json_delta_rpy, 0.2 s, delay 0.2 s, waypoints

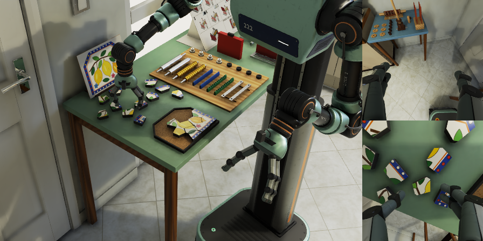R 317 -489 57, 0 1 -100, -67 74 1, 71, tips 0 -44 146, 12 44 147, -12 43 147. L 470 248 299, 71 1 -70, -6 -100 -8, 126, tips 0 75 145, 12 -74 147, -12 -74 147. Base. Camera 1134 708 1130, -53 -57 -63, -74 67 2

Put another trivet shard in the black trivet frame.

{"right": {"position": {"x": 1.4, "y": -2.6, "z": -1.1}, "rotation": {"roll": -0.2, "pitch": -0.1, "yaw": -0.2}, "thumb": {"thumb_x": 0.0, "thumb_y": -0.3, "thumb_z": 0.0}, "index": {"index_x": 0.0, "index_y": 0.4, "index_z": 0.0}, "middle": {"middle_x": 0.0, "middle_y": 0.3, "middle_z": 0.0}}, "left": {"position": {"x": -0.9, "y": 0.1, "z": 0.4}, "rotation": {"roll": -0.2, "pitch": 0.2, "yaw": -0.3}}, "base": {"forward": -0.8, "left": 0.2, "turn_left": 0.0}}
